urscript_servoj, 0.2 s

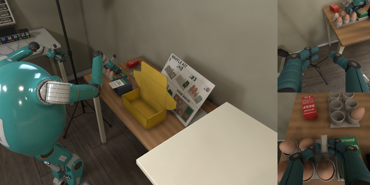R joints 65 2 -18 69 -9 -90 140, 672 -70 51, 61 -21 -77, -34 -94 -1, 17, tips 0 -17 145, 12 17 147, -12 17 147. L joints 14 65 8 132 -118 64 -88, 465 291 139, 71 -33 -62, -56 -80 -21, 26, tips 0 22 145, 12 -21 147, -12 -21 146. Torso joints 470. Base. Camera -367 -987 916, 64 44 -62, 56 -83 0
servoj([1.1423, 0.0419, -0.3099, 1.1994, -0.1600, -1.5705, 2.4518]) # right
rq_move(221) # right
set_thumb([0.000, -0.017, 0.145]) # right
set_index([0.012, 0.017, 0.147]) # right
set_middle([-0.012, 0.017, 0.147]) # right
servoj([0.2433, 1.1366, 0.1377, 2.3109, -2.0609, 1.1213, -1.5399]) # left
rq_move(202) # left
set_thumb([0.000, 0.022, 0.145]) # left
set_index([0.012, -0.021, 0.147]) # left
set_middle([-0.012, -0.021, 0.146]) # left
set_torso([0.470])
set_base([0.000, 0.000, 0.0000])

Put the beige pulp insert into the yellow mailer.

servoj([1.1420, 0.0420, -0.3096, 1.2002, -0.1590, -1.5686, 2.4521]) # right
rq_move(231) # right
set_thumb([0.000, -0.013, 0.145]) # right
set_index([0.012, 0.014, 0.147]) # right
set_middle([-0.012, 0.018, 0.147]) # right
rq_move(203) # left
set_thumb([0.000, 0.022, 0.146]) # left
set_base([0.000, 0.000, -0.0002])
